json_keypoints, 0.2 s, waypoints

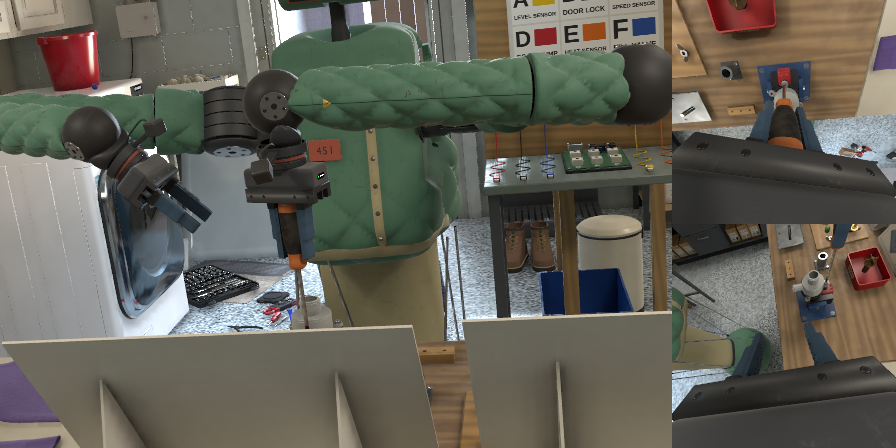R 553 -191 243, 0 71 -71, 100 0 0, 55. L 682 -11 220, 0 0 -100, -36 -93 0, 29. Camera 1869 259 584, -95 -17 -27, -14 98 -12
{"right": {"points": [552.4, -275.5, 327.7, 515.1, -190.5, 242.9, 590.2, -190.7, 242.9]}, "left": {"points": [681.8, -11.4, 339.9, 673.3, -33.8, 219.8, 690.7, 11.8, 220.0]}}

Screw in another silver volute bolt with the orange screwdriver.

{"right": {"points": [552.7, -275.7, 327.7, 515.3, -190.7, 242.9, 590.4, -190.8, 243.0]}, "left": {"points": [681.5, -10.1, 340.5, 683.4, -20.2, 220.5, 680.8, -0.4, 220.5]}}
